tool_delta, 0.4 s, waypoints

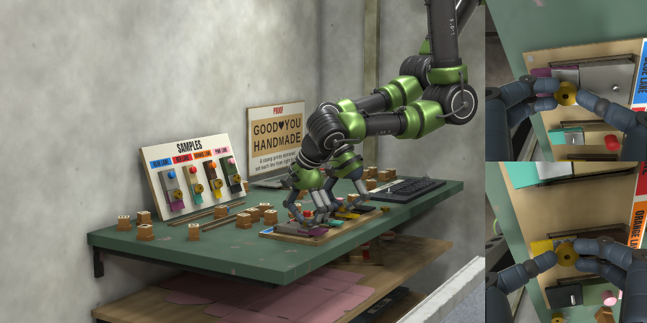R 249 401 1720, -6 100 4, -80 -7 59, 17, tips 0 -18 128, 12 16 129, -12 16 129. L 147 401 1571, 4 100 -5, -68 7 73, 17, tips 0 18 128, 12 -15 129, -12 -16 129. Base. Camera 435, 0 16 99, 100 1 0

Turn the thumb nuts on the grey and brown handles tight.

R500500502501492625486t500508496i500494498m500494498 L499501500498506606485t500498500i500502500m500502500 B500500500
